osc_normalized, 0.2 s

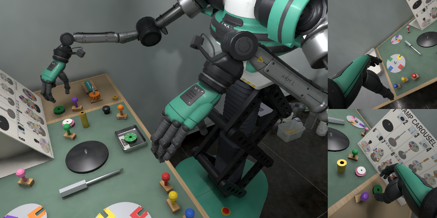R 650 -318 94, 0 2 -100, 90 43 1, 53, tips 15 13 124, 24 81 125, 6 81 125, -10 41 66, -21 39 59. L 448 288 268, 0 0 -100, -100 0 0, 96, tips 15 12 123, 21 -106 124, 4 -106 125, -12 -107 122, -28 -104 102. Base. Camera 648 613 640, -35 -71 -60, -89 46 -2

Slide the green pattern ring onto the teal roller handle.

[0.075, -0.108, -0.133, -0.004, -0.001, -0.063, -0.10, 0.000, 0.000, 0.000, 0.000, 0.000, 0.000, 0.000, 0.000, 0.000, 0.000, 0.000, 0.000, 0.000, 0.000, 0.000, 0.000, 0.000, 0.000, 0.000, 0.000, 0.000, -1.00, 0.000, 0.000, 0.000, 0.000, 0.000, 0.000, 0.000, 0.000, 0.000, 0.000, 0.000, 0.000, 0.000, 0.000, 0.000, 0.000, 0.000, 0.000]
